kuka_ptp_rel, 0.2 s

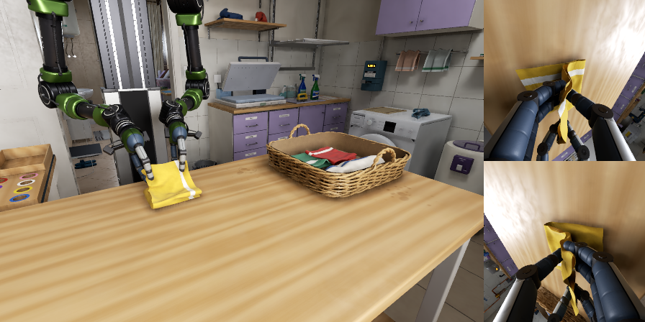R joints -28 -23 109 -59 -23 -108, 461 -72 951, 55 19 -81, -83 0 -56, 0, tips 0 -5 147, 12 7 148, -12 6 148. L joints -40 -21 108 -67 -34 -100, 450 30 952, 56 -16 -82, 83 0 56, 0, tips 0 6 147, 12 -6 148, -12 -5 148. Torso joints 773. Base. Camera 1187 -195 1263, -79 49 -36, 53 85 0

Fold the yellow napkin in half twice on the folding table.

R: PTP_REL {A1 0.36, A2 -0.27, A3 -0.06, A4 -0.34, A5 1.04, A6 0.35}
R: GRIP(0.3)
L: PTP_REL {A1 -0.39, A2 0.10, A3 -0.29, A4 -0.83, A5 -0.52, A6 0.71}
